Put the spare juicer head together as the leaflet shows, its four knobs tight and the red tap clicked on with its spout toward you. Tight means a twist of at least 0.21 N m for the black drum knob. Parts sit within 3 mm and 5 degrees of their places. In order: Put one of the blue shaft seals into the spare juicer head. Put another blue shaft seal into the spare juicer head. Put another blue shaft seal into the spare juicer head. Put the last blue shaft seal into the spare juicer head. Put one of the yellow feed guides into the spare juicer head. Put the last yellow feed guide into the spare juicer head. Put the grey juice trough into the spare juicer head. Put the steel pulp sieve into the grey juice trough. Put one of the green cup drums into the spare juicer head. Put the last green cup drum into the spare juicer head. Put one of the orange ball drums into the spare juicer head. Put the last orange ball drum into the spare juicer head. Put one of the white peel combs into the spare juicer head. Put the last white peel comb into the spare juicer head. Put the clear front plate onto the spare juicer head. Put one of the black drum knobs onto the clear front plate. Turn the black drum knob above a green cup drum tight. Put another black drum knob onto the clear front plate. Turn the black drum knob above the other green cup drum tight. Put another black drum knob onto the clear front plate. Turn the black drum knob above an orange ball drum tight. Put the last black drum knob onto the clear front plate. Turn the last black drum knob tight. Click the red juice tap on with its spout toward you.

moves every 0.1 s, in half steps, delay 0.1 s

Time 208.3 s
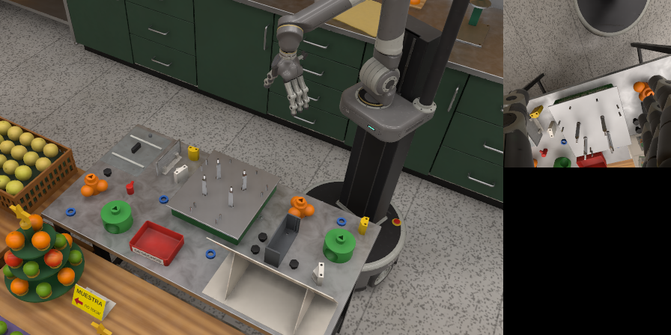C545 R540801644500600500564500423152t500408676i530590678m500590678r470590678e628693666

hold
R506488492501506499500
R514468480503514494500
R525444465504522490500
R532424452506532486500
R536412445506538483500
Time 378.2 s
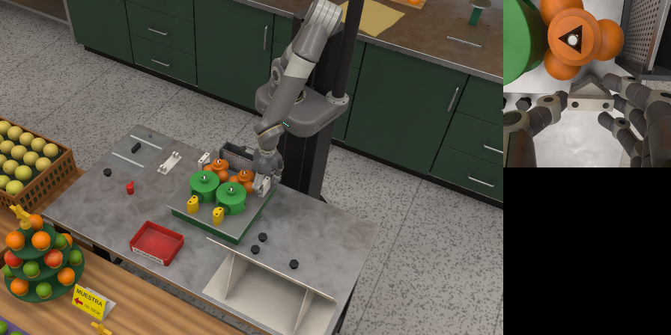C545 R524857583500600504547496588055t500464676i530528677m500542679r470528677e562706621

R499510501t500509498
R499506501
R500502500
hold
hold
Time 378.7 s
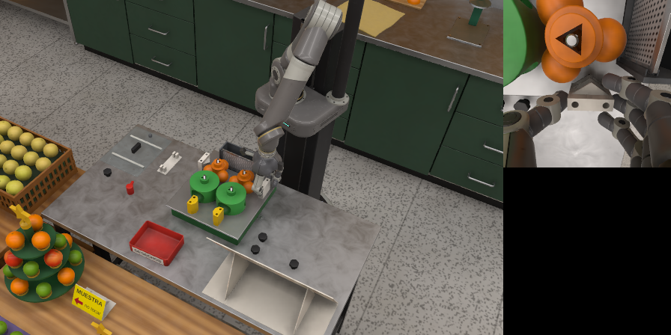C545 R524858583500600504547496588055t500464676i530528677m500542679r470528677e562707620

Rt500507499m500487498
R500498500t500502500m500495500
Rt500499500i500501500m500501500r500501500
Rt500498500i500502500m500502500r500502500
Rt500497500i500504500m500503500r500504500
Rt500496500i500505500m500504500r500505500
Rt500491500i500513501m500508500r500514501
R500498500t500498500i500507501m500500499r500507501
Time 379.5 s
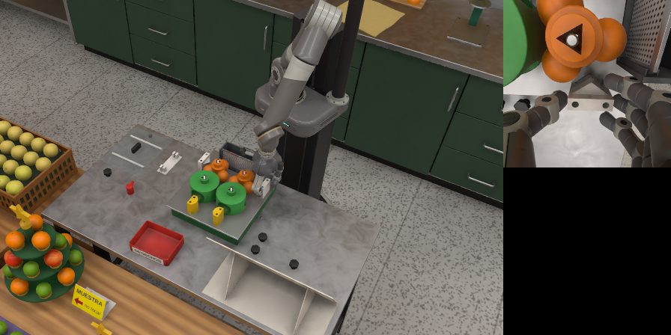C545 R524858583500600504547496588063t500460676i530532677m500546679r470532677e562707620

R500478500t500496500i500508501m500500499r500508501
R500450500i500504500m500496499r500504500
R497420503m500496500
R491400506500496500500i500502500m500496500r500502500
R467406518500478500500
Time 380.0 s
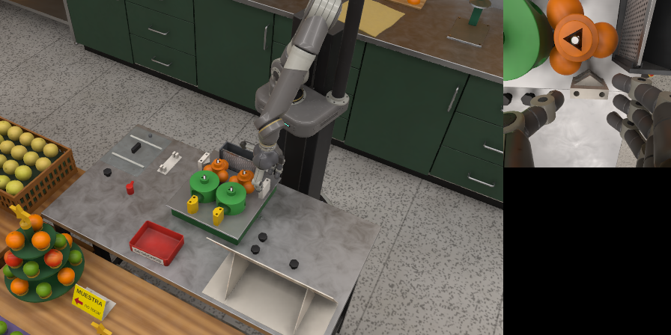C545 R524845583500600504547497588066t500456676i530542678m500545678r470542678e560699636

R434428533501456501500m500498500
R414462541503444500500
R407492545503440500500
R409506544501438501500
R412510544500440500500
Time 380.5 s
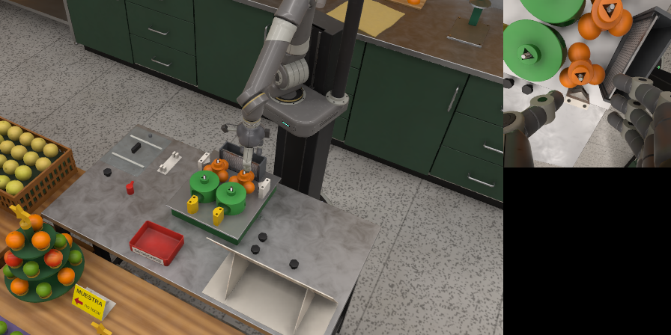C545 R505832593499600503502497600064t500456676i530542678m500543678r470542678e547695648

R413512545500442500500
R413510542500444503500
R417510541500446503500
R419510542500446500500
R417510541500446500500
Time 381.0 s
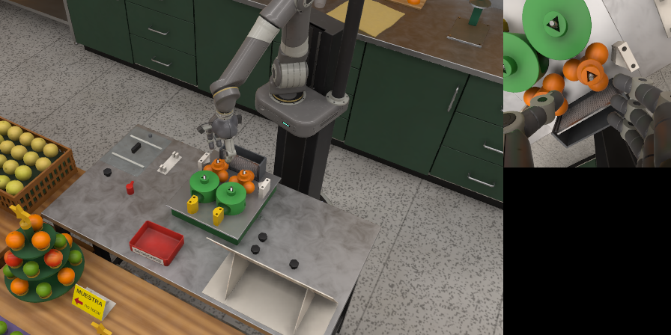C545 R481835605498600502450498586064t500456676i530542678m500543678r470542678e540697641

R417510538500446500500
R417510541500444500500
R416508542499444501500
R414508544499442501500
R413510545501440501500
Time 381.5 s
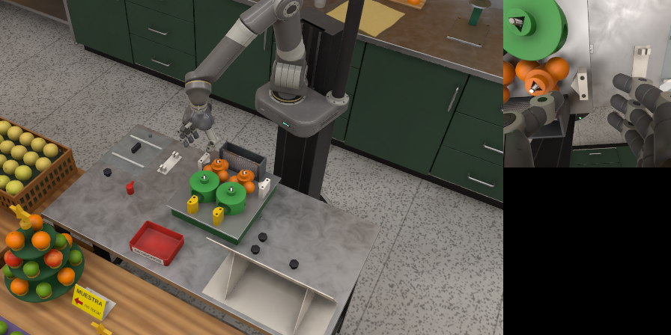C545 R458838617499600500412499548064t500456676i530542678m500543678r470542678e526701635

R410510545501438501500
R403510546500436500500
R399510551500434500500
R397512552500432500500
R397512552500430500500
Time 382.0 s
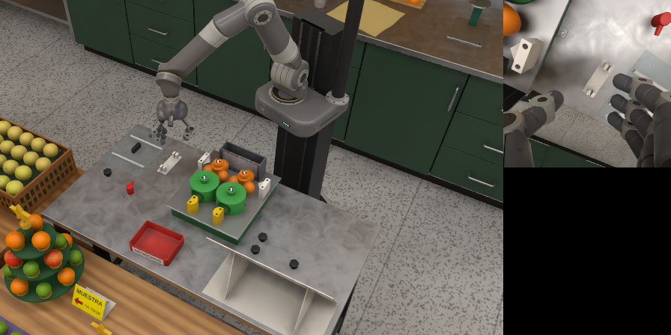C545 R432841630500600500401500488064t500456676i530542678m500543678r470542678e505708635

R396512553500428500500
R396514553499428501500
R399524551500432503500
R404538548500436503500
R420562538501446501500e426564521
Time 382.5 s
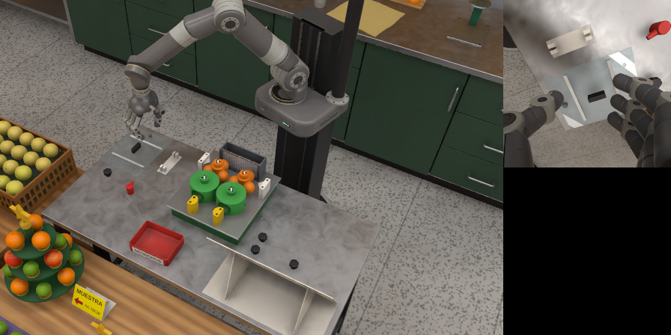C545 R403846645500600500430500429064t500456676i530542678m500543678r470542678e481722644

R440582530501460501500e433566514
R466584516500476503500e450556509
R484574507499488504500
R496554501
R500536497
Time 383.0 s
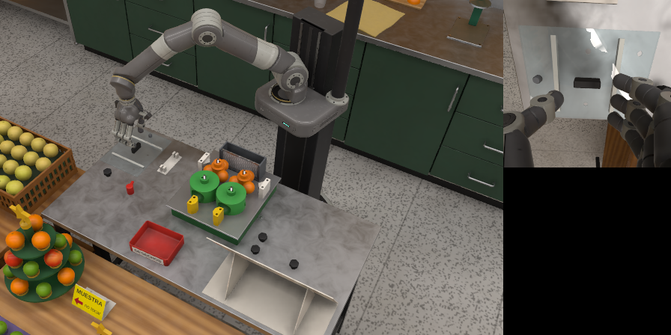C545 R392867651501600500452500412064t500456676i530542678m500543678r470542678e468736647

R501518499
hold
R503500500500500500500
hold
hold
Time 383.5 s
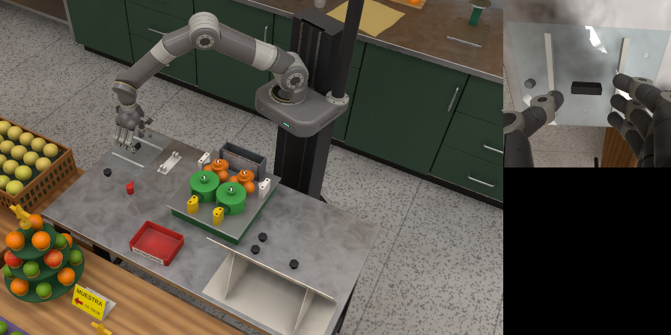C545 R392870651500600500452500412064t500456676i530542678m500543678r470542678e468737647

R500500500
R500502500
R501518501
R503538500
R503540500
R500530500
R500516500
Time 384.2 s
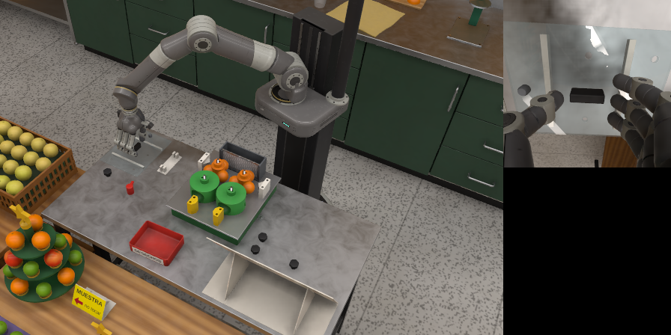C545 R392877651500600500452500412064t500456676i530542678m500543678r470542678e465742647

hold
hold
hold
Rt500508500i500493500m500492500r500493500
Rt500512500i500488500m500488500r500488500
Rt500512500m500488500r500488500
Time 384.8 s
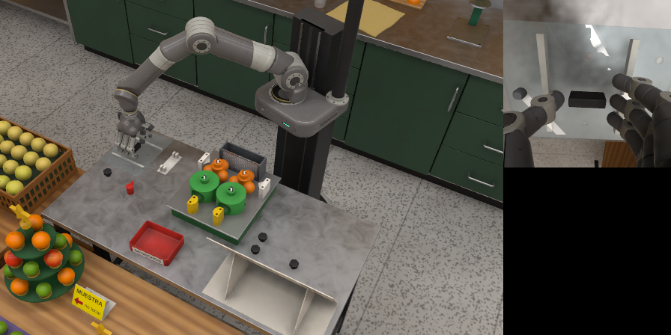C545 R392879651500600500452500412054t500460676i530537678m500537678r470537678e465742647

Rt500512500i500488500m500488500r500488500
Rt500502499i500501500m500499499r500501500
Rt500508497i500500499m500495498r500500499
Rt500514495i500498498m500492497r500498498
Rt500517495i500494498m500490497r500494498
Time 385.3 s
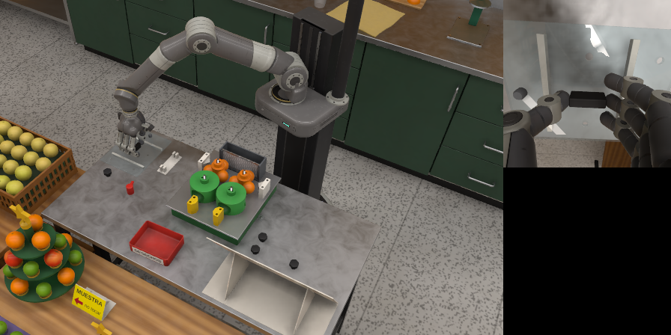C545 R392879651500600500452500412046t500466675i530530677m500535678r470530677e465742647

Rt500516496i500493499m500487498r500494499
R500500500m500484497r500495500
Rt500514496i500496500m500482497
Rm500481496r500497500
Rt500514496i500498500
R501486499
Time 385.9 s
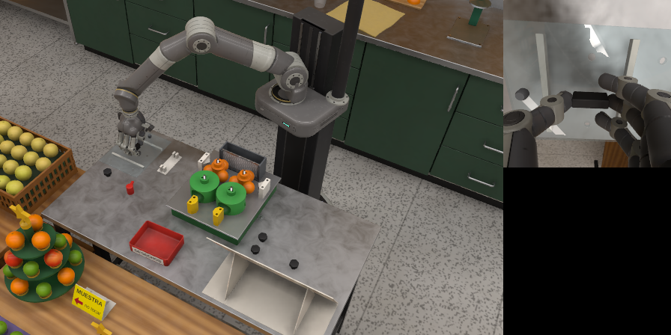C545 R392879651500600500452500412044t500469675i530522676m500537678r470523676e464742648

R503458497
R514430492t500514496i500499500m500479496r500499500
R537406481
R560406467
R583426456
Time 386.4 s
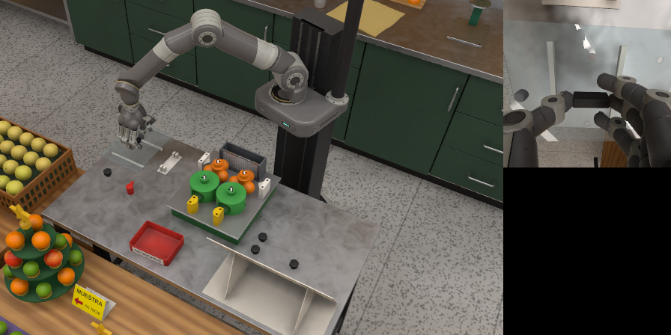C545 R398863648499600500452500412044t500471675i530521676m500538679r470521676e476727646

R597446448
R603454445i500499500m500477495r500499500
R604456444e582444482
R604458444499500499500e582448487
R604458444
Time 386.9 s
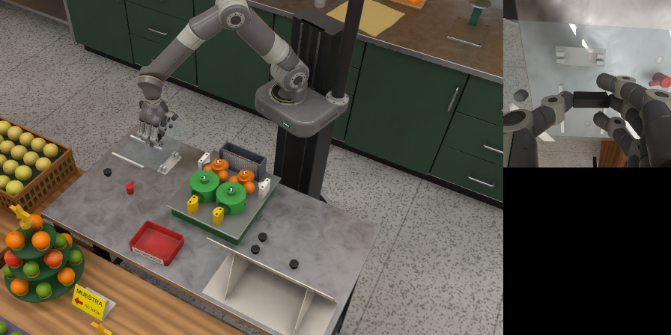C545 R425849633499600500452499412044t500471675i530520676m500538680r470521676e499709641

R604458444
R604456444
R603456445
R603458445
R603458442499500499500
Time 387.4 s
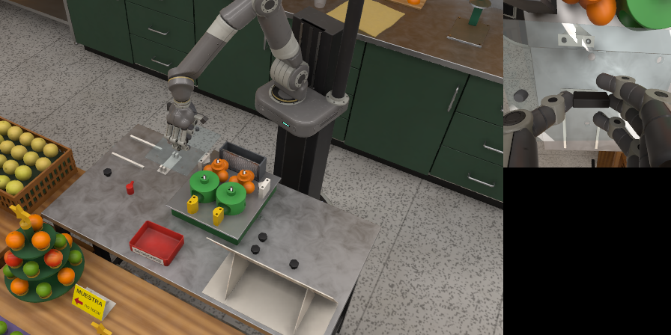C545 R453837617498600499452499412044t500470675i530520676m500538680r470520676e522699646

R603458442
R603456445
R603460445
R601466444
R587490452499500499500
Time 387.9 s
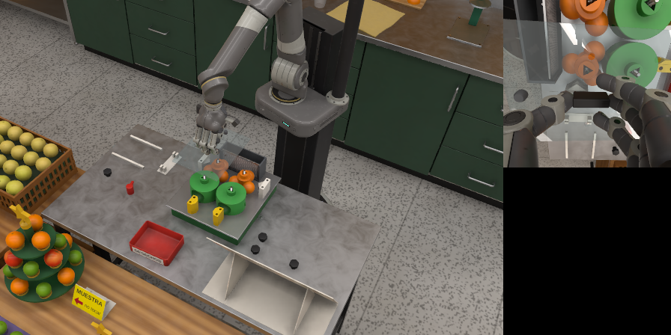C545 R481826601498600499452498412044t500470675i530520676m500538680r470520676e538694657

R560528467
R533548482
R511544492
R501528499
hold
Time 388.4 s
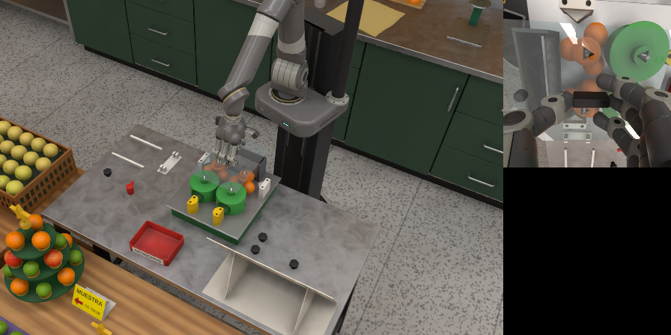C545 R493834594499600499452498412044t500470675i530520676m500538680r470520676e536695651

R499500501t500513497m500477494
hold
hold
hold
R501500501t500514496i500499500m500476493r500499500
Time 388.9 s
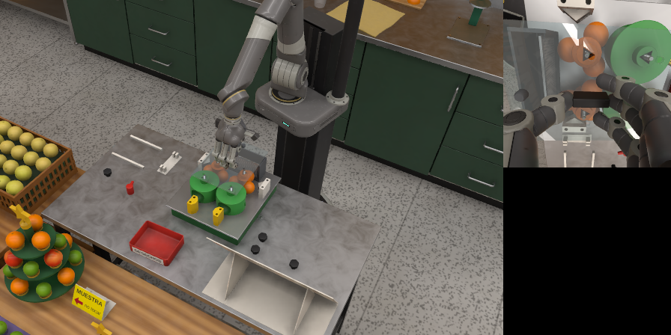C545 R493835595499600498452498412044t500470676i530520676m500538680r470520676e536695651

R501502504499500501500
R503504506
R503506506496500501500
R503506506
R501506504
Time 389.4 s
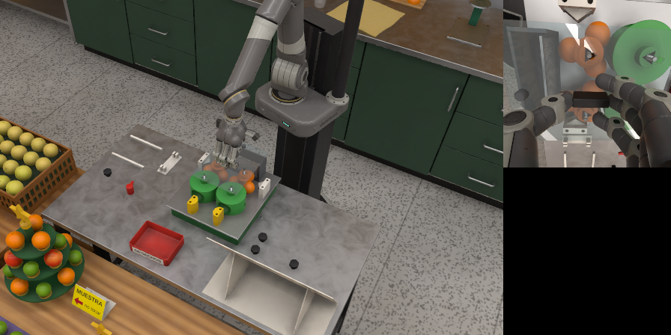C545 R494837596498600496452496412044t500470676i530519676m500537679r470520676e536695651

R500508503
R500508500
R500508500
R500508500
R500508500
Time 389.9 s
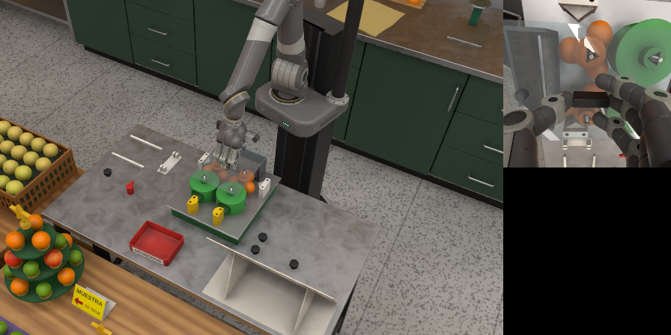C545 R494840596498600496452496412044t500470676i530519676m500537679r470520676e535695649

R500508500
R501506501499500501500
hold
hold
hold
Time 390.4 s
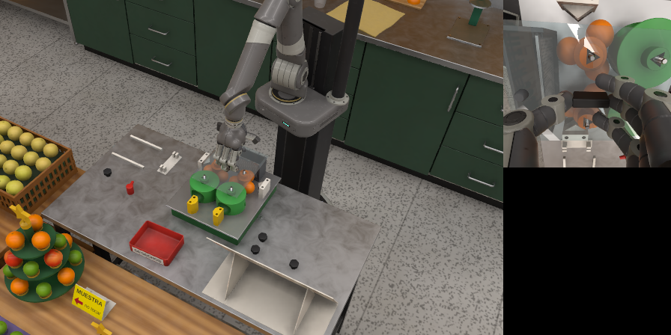C545 R494841596497600495452495412044t500470676i530519676m500537679r470520676e534696648

Rt500508498m500486497
Rt500501500m500499500
R500500500t500499500i500501500m500501500r500501500
Rt500497500i500503500m500502500r500503500
Rt500496500i500505500m500503500r500505500
Rt500492500i500512501m500505499r500512501
Rt500490500i500516502m500507499r500516502
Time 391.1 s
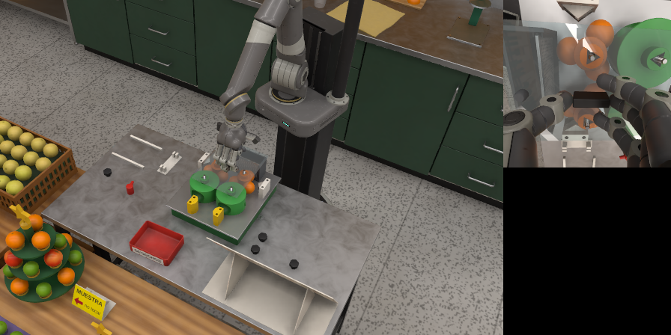C545 R494841596497600496452495412051t500467676i530522676m500541680r470523676e534696648

R500498500t500492500i500514502m500502499r500514502
R500476500i500509501m500498499r500509501
R501450499500498500500i500505500m500494499
R517440475500484500500i500503500r500502500
R539448443501468499500
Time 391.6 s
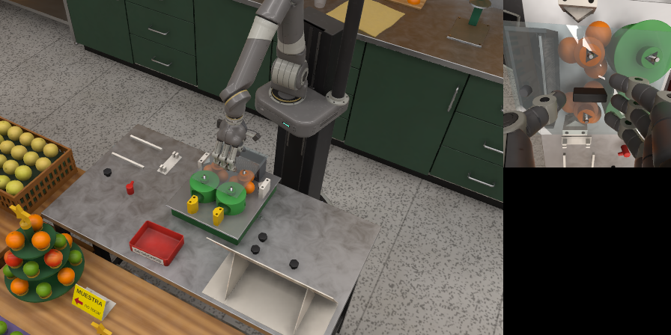C545 R494834596497600495454494411060t500459676i530538678m500542678r470538678e538694655

R555484419504458499500r500501500
R564522408503450500500
R567540405501446499500
R568542406501446499500
R570544405501448499500
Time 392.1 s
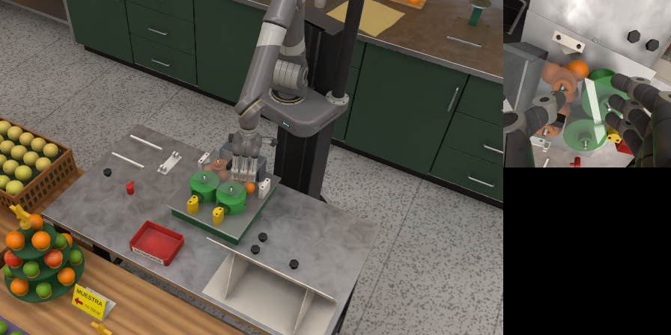C545 R510835572500600497497497400058t500458676i530539678m500540678r470539678e536698638

R568544404500446500500
R567542405499446499500
R568542406499448499500
R568542404500448500500e509548417
R568542404499446501500
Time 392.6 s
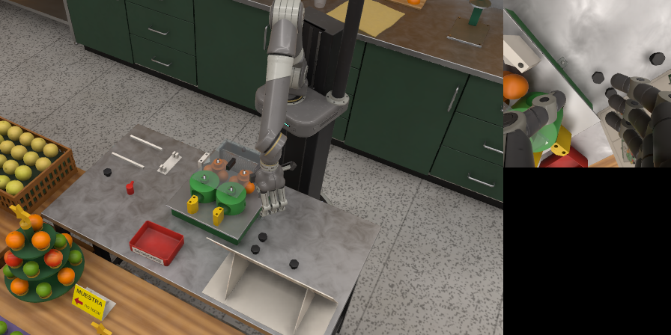C545 R529847546501600500547499411058t500458676i530539678m500540678r470539678e535710614

R570542405499446501500
R567542408499448499500
R562550412499450499500
R557558418499454501500
R542566440499468501500
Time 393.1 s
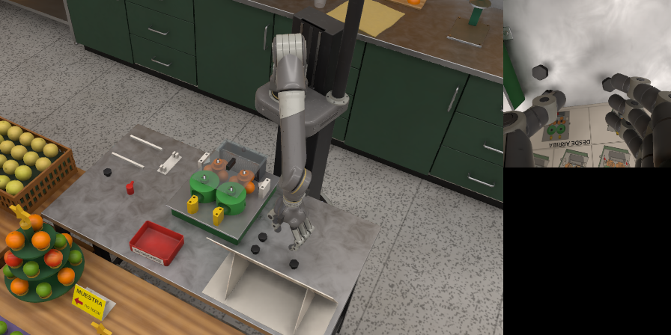C545 R547859520500600501583500445058t500458676i530539678m500540678r470539678e538729592

R522570468497482500500
R507560487
R500542497497498500500
R499522501
hold
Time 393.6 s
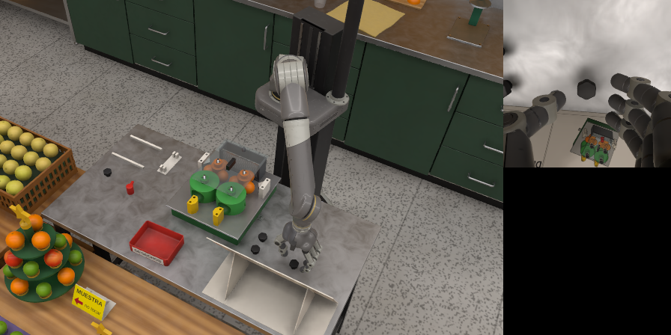C545 R551875513500600501590501456058t500458676i530539678m500540678r470539678e539739585

hold
hold
hold
R499518501t500505500i500496500m500495500r500495500
R499534501499500499500
